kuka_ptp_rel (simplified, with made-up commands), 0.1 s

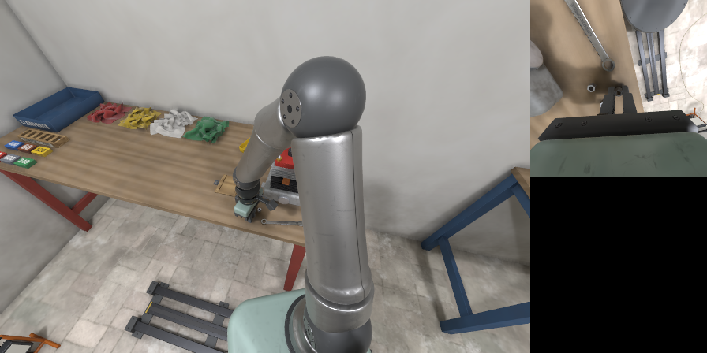R joints -6 25 15 130 -14 27 -22, 402 122 21, 0 0 -100, -80 60 0, 12. Torso joints 471. Head -10 48. Camera 10 137 680, 65 -11 -75, -17 -99 0

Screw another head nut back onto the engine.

PTP_REL {A1 1.68, A2 -2.28, A3 1.84, A4 -0.35, A5 0.93, A6 2.64, A7 -3.29}
GRIP(0.0)
